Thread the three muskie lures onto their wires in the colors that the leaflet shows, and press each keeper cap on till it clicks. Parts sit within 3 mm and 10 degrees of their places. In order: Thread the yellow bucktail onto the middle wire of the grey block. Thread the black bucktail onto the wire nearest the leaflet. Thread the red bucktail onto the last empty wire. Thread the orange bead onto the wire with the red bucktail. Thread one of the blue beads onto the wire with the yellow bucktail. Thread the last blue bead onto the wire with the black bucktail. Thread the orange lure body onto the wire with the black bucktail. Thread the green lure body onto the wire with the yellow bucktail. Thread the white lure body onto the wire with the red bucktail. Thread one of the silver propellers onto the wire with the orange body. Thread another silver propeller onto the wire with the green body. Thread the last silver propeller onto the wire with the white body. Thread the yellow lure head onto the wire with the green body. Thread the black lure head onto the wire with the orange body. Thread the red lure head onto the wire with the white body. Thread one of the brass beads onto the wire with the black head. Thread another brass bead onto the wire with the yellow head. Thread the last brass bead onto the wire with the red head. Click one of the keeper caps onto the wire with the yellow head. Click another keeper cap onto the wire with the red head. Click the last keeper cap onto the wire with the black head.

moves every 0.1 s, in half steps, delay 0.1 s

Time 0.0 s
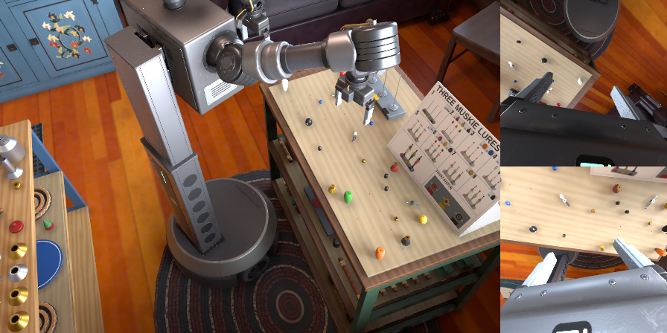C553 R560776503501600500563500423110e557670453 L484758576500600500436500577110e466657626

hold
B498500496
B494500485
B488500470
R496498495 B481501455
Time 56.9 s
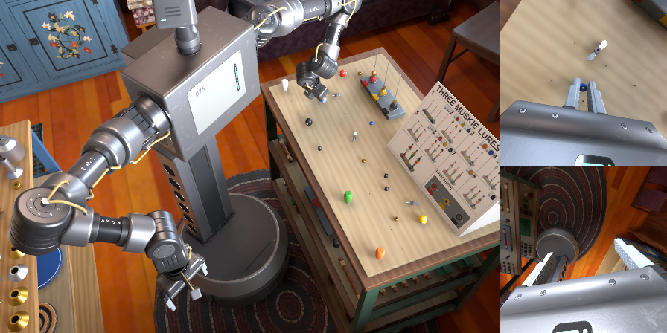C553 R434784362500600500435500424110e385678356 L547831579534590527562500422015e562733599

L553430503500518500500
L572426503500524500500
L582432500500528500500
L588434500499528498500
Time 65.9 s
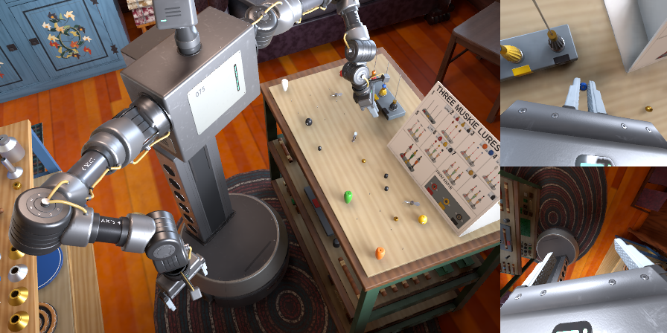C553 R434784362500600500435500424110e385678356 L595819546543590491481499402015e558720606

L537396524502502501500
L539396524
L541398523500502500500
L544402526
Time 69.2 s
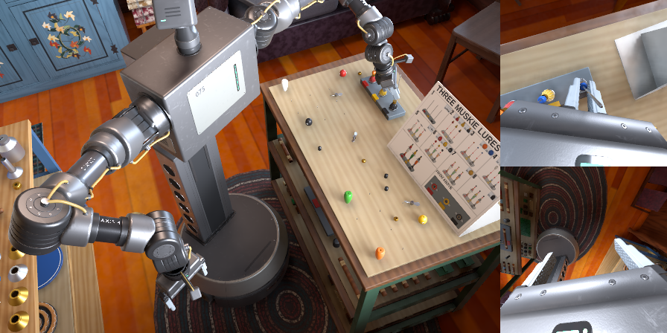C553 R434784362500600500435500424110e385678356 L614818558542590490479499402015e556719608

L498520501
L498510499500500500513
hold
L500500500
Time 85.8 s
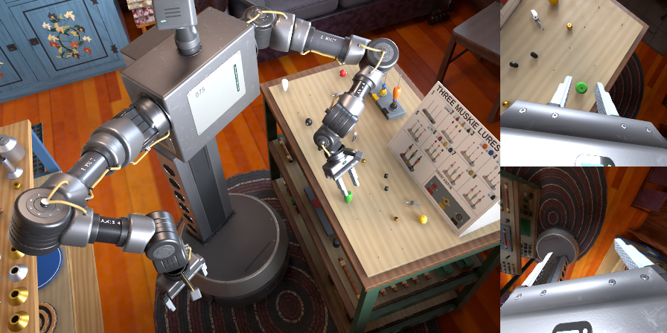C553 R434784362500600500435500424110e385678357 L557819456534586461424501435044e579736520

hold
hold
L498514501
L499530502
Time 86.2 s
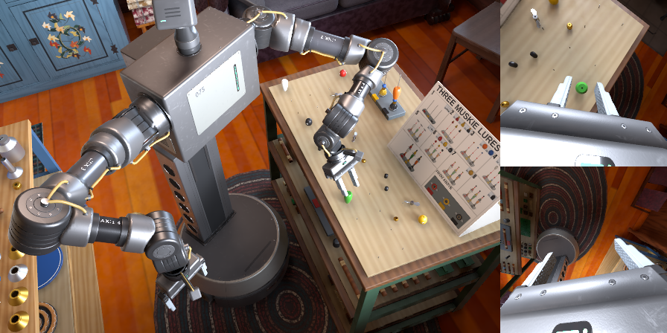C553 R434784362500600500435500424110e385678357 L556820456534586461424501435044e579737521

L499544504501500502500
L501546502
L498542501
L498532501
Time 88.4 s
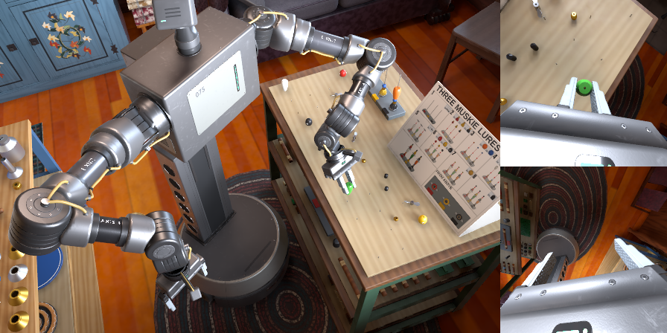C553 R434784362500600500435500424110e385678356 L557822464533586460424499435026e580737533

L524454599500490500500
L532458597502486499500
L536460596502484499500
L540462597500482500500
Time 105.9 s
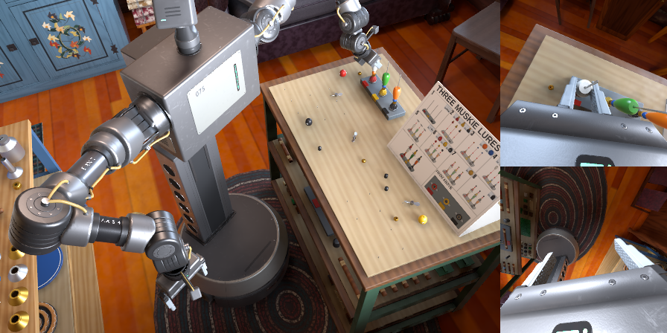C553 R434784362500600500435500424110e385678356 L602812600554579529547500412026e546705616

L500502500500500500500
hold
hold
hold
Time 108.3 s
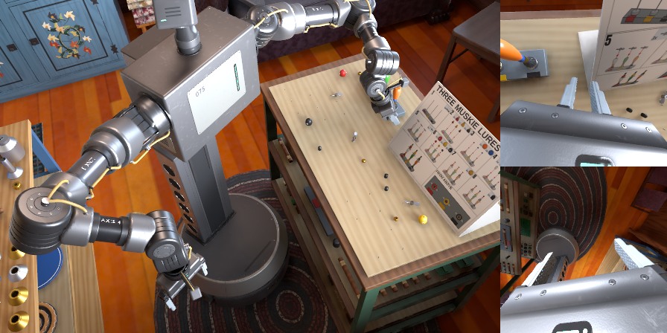C553 R434784362500600500435500424110e385678356 L607813518548588498495500400026e574736578

L509512386500518506500e531512411
L509508384499518504500e527508404
L504506384500516506500e524502401
L502504384500514506500e520498400
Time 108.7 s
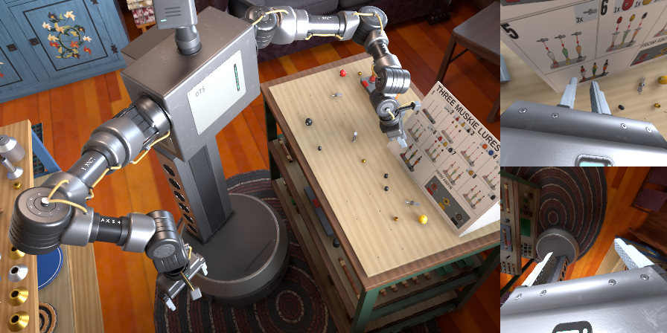C553 R434784362500600499435500424110e385678356 L608815491542590492481500402026e579738558

L500502385500512506500e513500398
L501502387501512504500
L502512389501512504500
L505524392501510504500
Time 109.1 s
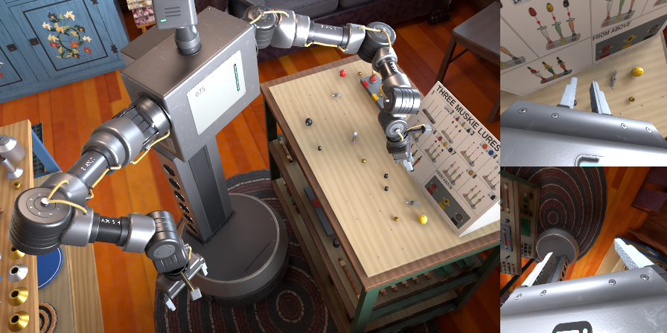C553 R434784362500600500435500424110e385678356 L608816470539592490473500404026e580738536

L506538402501510504500
L507546414499508504500
L505550446
L501546477500502500500
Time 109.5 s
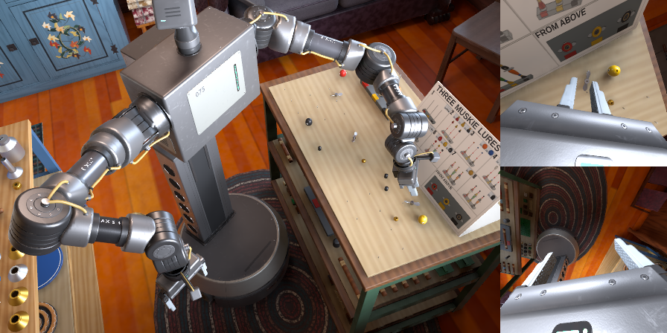C553 R434784362500600500435500424110e385678356 L609825452535593488468500405026e576743519

L501534496
L500516500
L501506502
hold
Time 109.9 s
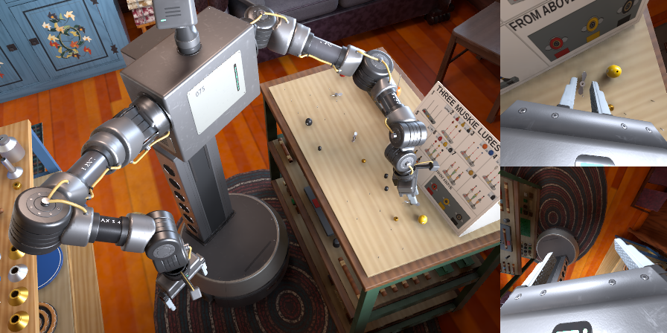C553 R434784362500600500435500424110e385678356 L609830452535593488468500405026e575745517

hold
hold
L498516501
L498530501
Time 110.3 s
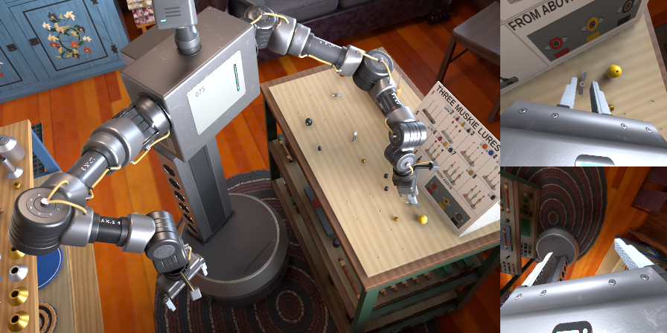C553 R434784362500600500435500424110e385678356 L609831451535593488468500405026e575746517

L498536501500502500500
L502528499
L500522500
L500512500
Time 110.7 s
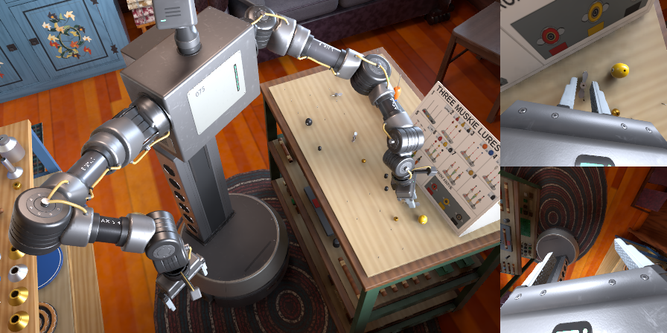C553 R434784362500600500435500424110e385678356 L609837452535593488467500406026e573749516

hold
hold
L500500500500500500475
hold
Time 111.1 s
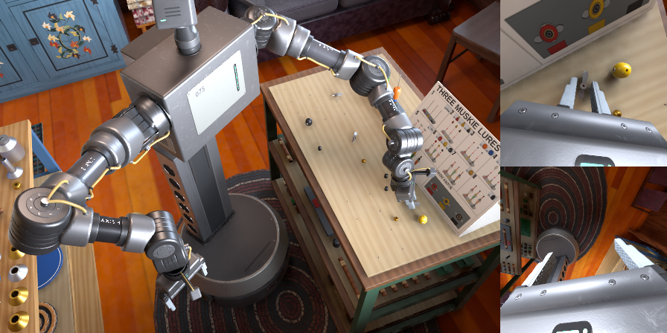C553 R434784362500600500435500424110e385678356 L609838451535593488467500406020e573749516

hold
hold
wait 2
L501492502
L501484502
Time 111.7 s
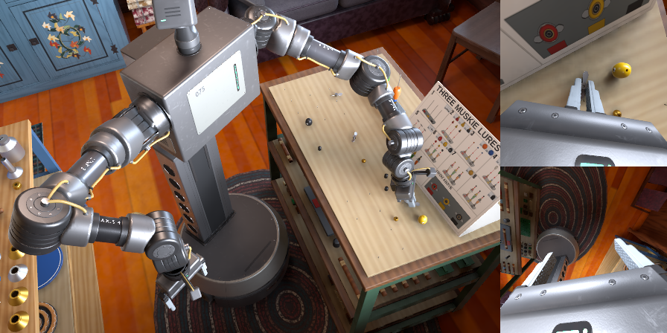C553 R434784362500600500435500424110e385678356 L609838451535593488467500406011e573749516

L504470505
L505460515
L512452545
L521448577500504500500
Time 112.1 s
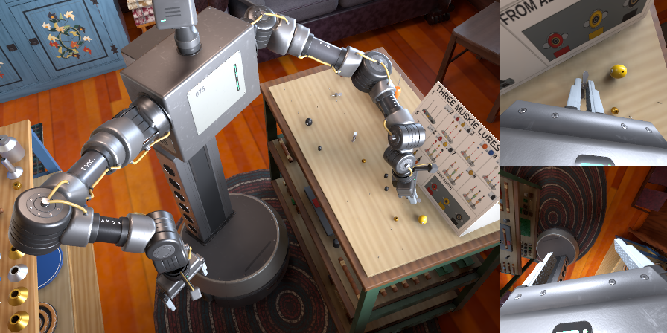C553 R434784362500600500435500424110e385678356 L610830455536593488467500406011e576745522

L523448595498508501500
L518450599499512502500
L512450601501516502500
L508452600500522500500
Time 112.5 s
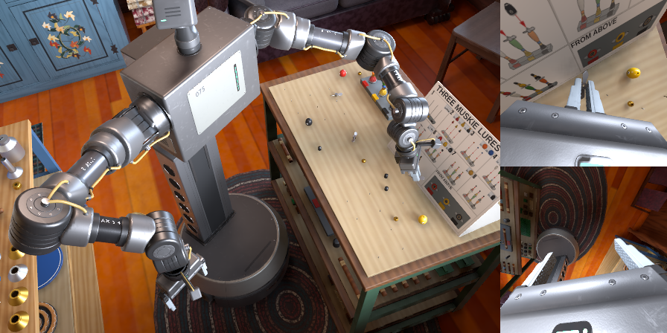C553 R434784362500600500435500424110e385678356 L614820473534593485461499408011e581738544

L501452600500526500500
L497452601500528500500
L497454601501530502500
L498456603501532502500
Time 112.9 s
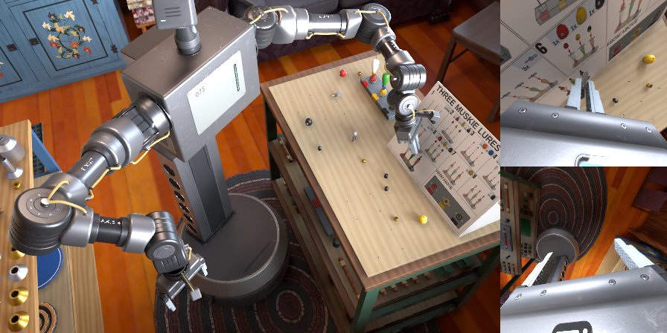C553 R434784362500600500435500424110e385678356 L615809496531593478442500418011e578730569

L496456602500532500500
L495456600500530500500
L495456600500530500500
L496454602501532502500
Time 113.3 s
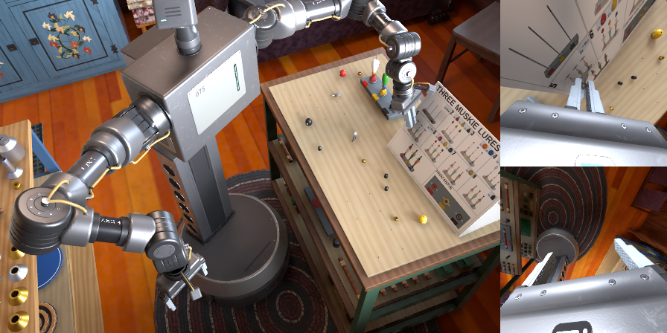C553 R434784362500600500435500424110e385678356 L614801515526593473428500431011e570723590

L497454601501532502500
L497454601500530500500
L496456604500530500500
L496456602500530500500
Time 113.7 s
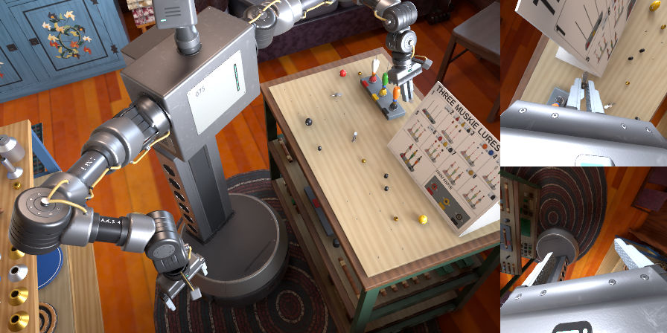C553 R434784362500600500435500424110e385678356 L614791536519593468414500449011e559716605

L495458600500530500500
L494466590501526502500
L496494564501518502500
L499522532500510500500
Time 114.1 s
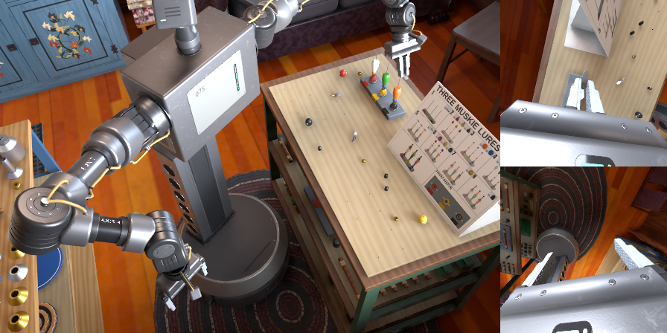C553 R434784362500600500435500424110e385678356 L613783556512593464406500467011e552713612

L501528510502504499500
L502516501
L499506498
hold
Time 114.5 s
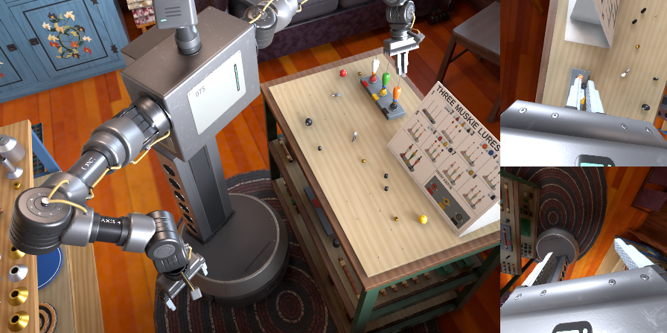C553 R434784362500600500435500424110e385678356 L613788558511593464405500470011e552713612

L498500501
hold
hold
L500502500
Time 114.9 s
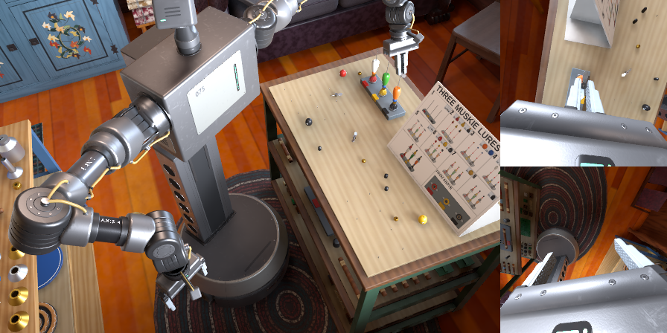C553 R434784362500600500435500424110e385678356 L613788558511593464405500470011e552713612

L499504498
L499508498
L500510500
L500510500
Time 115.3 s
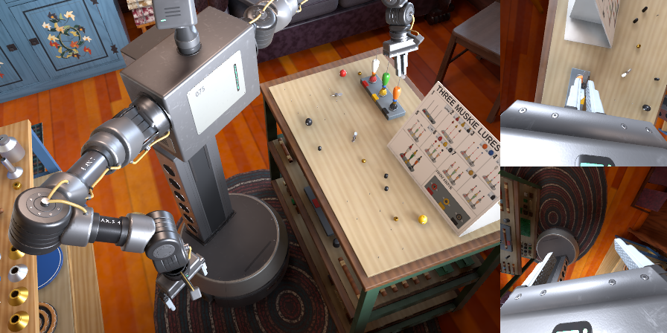C553 R434784362500600500435500424110e385678356 L613790558511593465405500470011e552713612

L500506500
L500502500
hold
hold
L500514500
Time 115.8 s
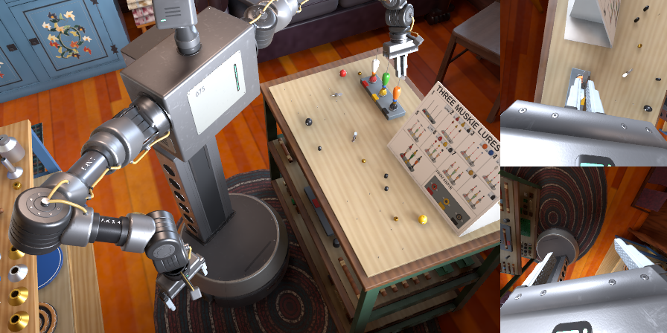C553 R434784362500600500435500424110e385678356 L613790558511593464405500470011e553713612

L500530500
L500550500
L500558500
L500552500
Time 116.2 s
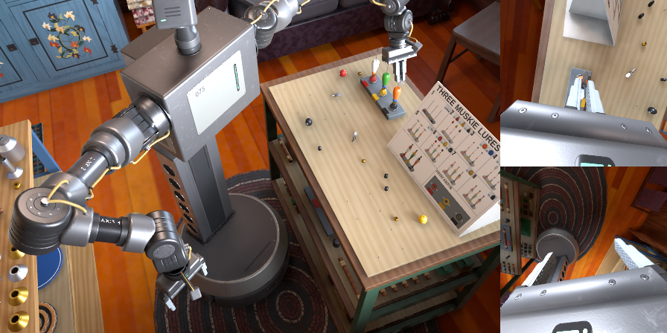C553 R434784362500600500435500424110e385678356 L613800558511593465405500470011e554715611

L500532500
L498518501
L498510501500500500513
hold
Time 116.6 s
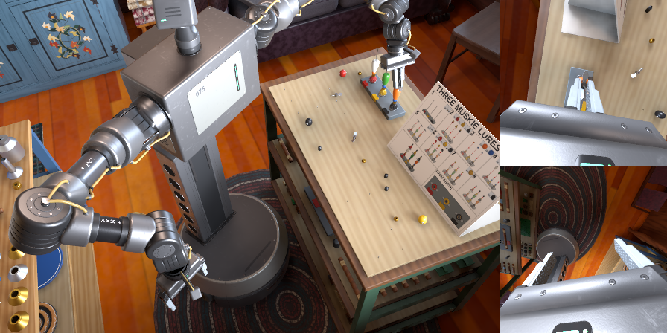C553 R434784362500600500435500424110e385678356 L613805558511593464405500470011e555716610

hold
hold
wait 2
L500492500
L500484500
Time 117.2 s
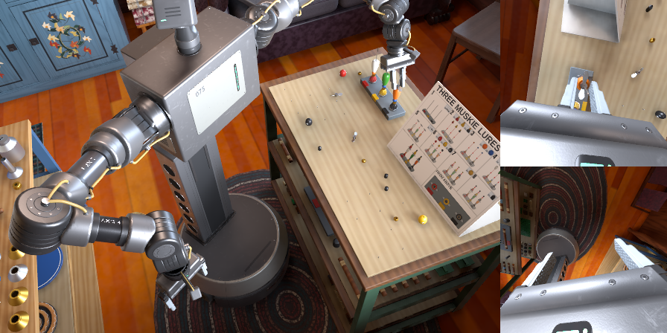C553 R434784362500600500435500424110e385678356 L613804558511593464405500470024e555716610

L501468498
L502454493
L504434474
L502430451500506500503
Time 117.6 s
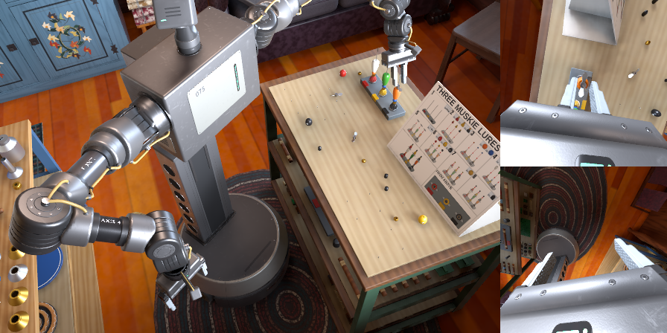C553 R434784362500600500435500424110e385678356 L613797557511593464405500470024e554714610

L474470437500518500500
L443522436500532500500
L422558444500538500500
L417570454500538500500
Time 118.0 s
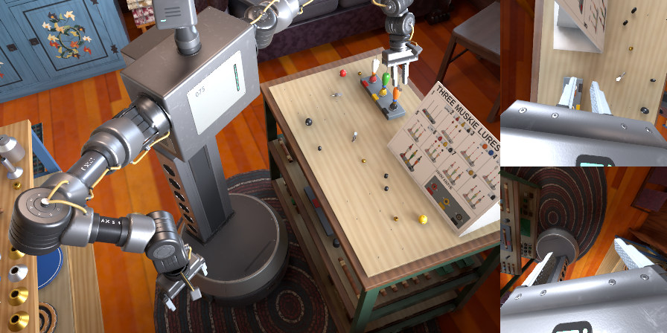C553 R434784362500600500435500424110e385678356 L606794545506593463401500485027e556715608

L416572459499538502500
L416572459499540502500
L419572460500538500500
L416574459500538500500
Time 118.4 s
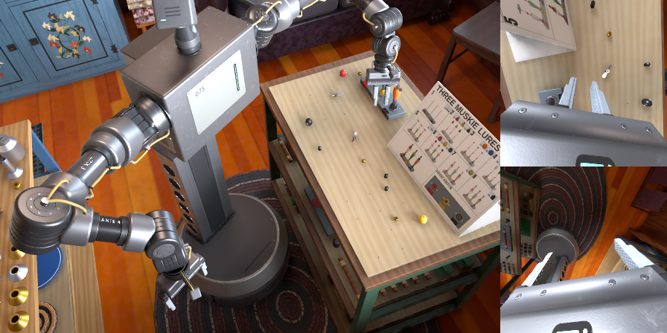C553 R434784362500600500435500424110e385678356 L587811535494593463401500516027e558719606

L419570462498536501500
L427568466498532501500e524526470
L449562476500522500500e522522470
L479548487500512500500e514520479
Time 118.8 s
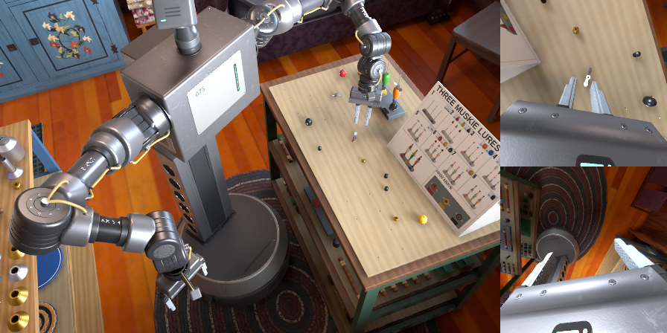C553 R434784362500600500435500424110e385678356 L573824529486593465407500537027e563725600

L491534499500504500500e505516490
L498516501e499510498
L501504502
hold
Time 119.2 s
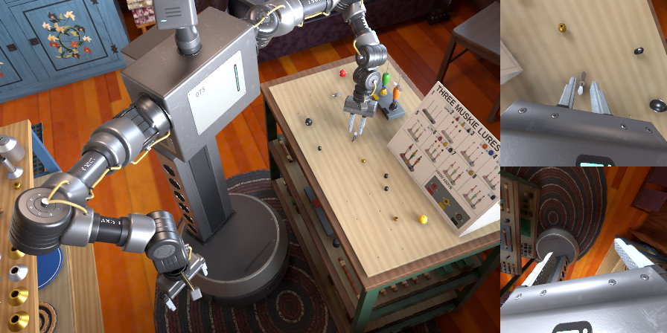C553 R434784362500600500435500424110e385678356 L571830528485593465408500539027e563728598

hold
hold
L500514500
L499528502
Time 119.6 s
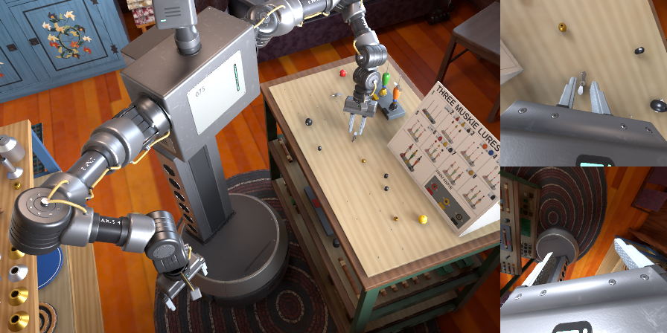C553 R434784362500600500435500424110e385678356 L571830528485593465408500539027e564728598

L497536503
L499530502500502500500
L500520500
L499512498
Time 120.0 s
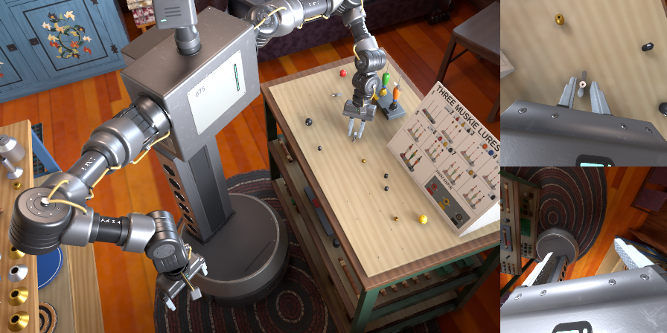C553 R434784362500600500435500424110e385678356 L571837528485593465408500540027e564731596

hold
hold
L501500502500500500473
hold
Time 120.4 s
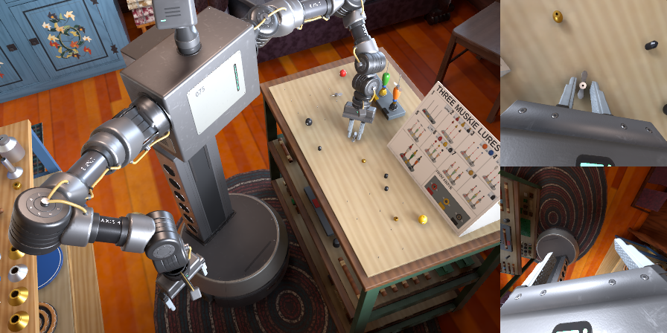C553 R434784362500600500435500424110e385678356 L571838528485593465408500540027e565732596

hold
hold
hold
hold
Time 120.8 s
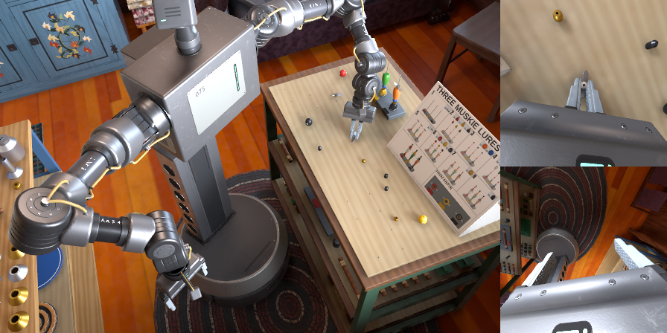C553 R434784362500600500435500424110e385678356 L571838528485593465408500540011e565732596

L499494498
L500484500
L501472502500498500500
L504462505
L515444521500492500500
